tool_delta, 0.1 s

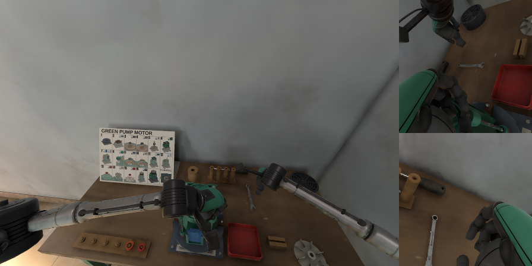R 253 549 386, 0 100 0, 44 0 90, 12, tips 17 28 106, 17 66 108, 6 43 74, -10 40 66, -21 39 60. L 39 481 233, 1 100 1, -78 1 -63, 0, tips 16 -36 106, 21 -56 108, 7 -44 76, -10 -41 68, -21 -40 61. Base. Camera 693, 0 57 82, 100 0 0

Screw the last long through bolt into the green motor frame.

R500500500500500500501t499500500i500500500m500500500l500500500 L499500501500500500500t499488494i499511493m500500500r500500499l500500500 B500500500
